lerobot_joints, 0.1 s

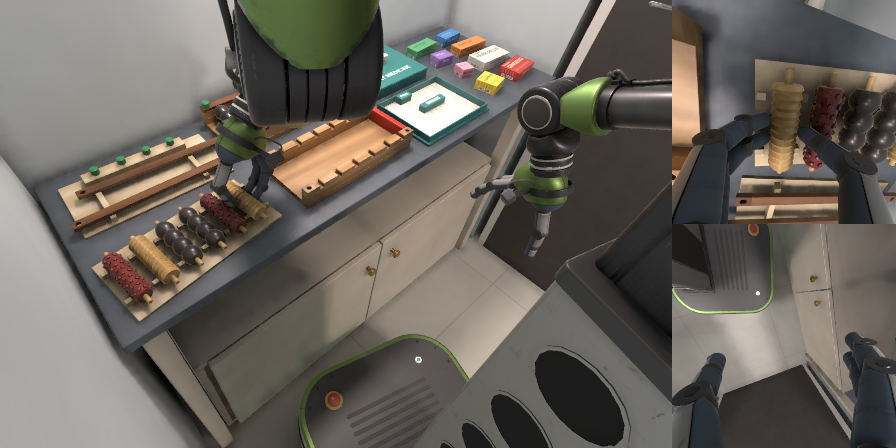R joints -6 -31 92 0 -89 0, 176 -211 804, 21 2 -98, 97 10 21, 126, tips 0 -75 146, 12 74 147, -12 74 147. L joints -13 5 63 -38 -100 -48, 401 230 833, -6 14 -99, -40 90 16, 29, tips 0 24 146, 12 -23 147, -12 -23 147. Torso joints 835. Base. Camera -121 314 1350, 57 -31 -76, -43 -90 5
{"right_j1.pos": -5.5, "right_j2.pos": -31.3, "right_j3.pos": 92.1, "right_j4.pos": 0.0, "right_j5.pos": -88.6, "right_j6.pos": -0.3, "right_grip.pos": 100, "right_thumb_x.pos": 0.0, "right_thumb_y.pos": -74.9, "right_thumb_z.pos": 145.6, "right_index_x.pos": 11.5, "right_index_y.pos": 73.7, "right_index_z.pos": 146.7, "right_middle_x.pos": -11.5, "right_middle_y.pos": 73.7, "right_middle_z.pos": 146.7, "left_j1.pos": -13.5, "left_j2.pos": 5.0, "left_j3.pos": 62.7, "left_j4.pos": -37.6, "left_j5.pos": -99.9, "left_j6.pos": -48.3, "left_grip.pos": 23, "left_thumb_x.pos": 0.0, "left_thumb_y.pos": 23.6, "left_thumb_z.pos": 145.6, "left_index_x.pos": 11.5, "left_index_y.pos": -22.7, "left_index_z.pos": 146.7, "left_middle_x.pos": -11.5, "left_middle_y.pos": -22.7, "left_middle_z.pos": 146.7, "t1.pos": 835.3, "forward.pos": 0.0, "left.pos": 0.0, "turn_left.pos": 0.0}

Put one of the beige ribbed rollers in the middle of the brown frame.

{"right_j1.pos": -5.6, "right_j2.pos": -31.3, "right_j3.pos": 92.1, "right_j4.pos": 0.1, "right_j5.pos": -88.6, "right_j6.pos": -0.3, "right_grip.pos": 100, "right_thumb_x.pos": 0.0, "right_thumb_y.pos": -74.8, "right_thumb_z.pos": 145.6, "right_index_x.pos": 11.5, "right_index_y.pos": 73.6, "right_index_z.pos": 146.8, "right_middle_x.pos": -11.5, "right_middle_y.pos": 73.6, "right_middle_z.pos": 146.8, "left_j1.pos": -13.6, "left_j2.pos": 5.2, "left_j3.pos": 62.0, "left_j4.pos": -37.5, "left_j5.pos": -99.7, "left_j6.pos": -48.0, "left_grip.pos": 24, "left_thumb_x.pos": 0.0, "left_thumb_y.pos": 24.1, "left_thumb_z.pos": 146.2, "left_index_x.pos": 11.5, "left_index_y.pos": -23.0, "left_index_z.pos": 147.0, "left_middle_x.pos": -11.5, "left_middle_y.pos": -23.0, "left_middle_z.pos": 147.0, "t1.pos": 835.3, "forward.pos": 0.1, "left.pos": 0.1, "turn_left.pos": 0.0}
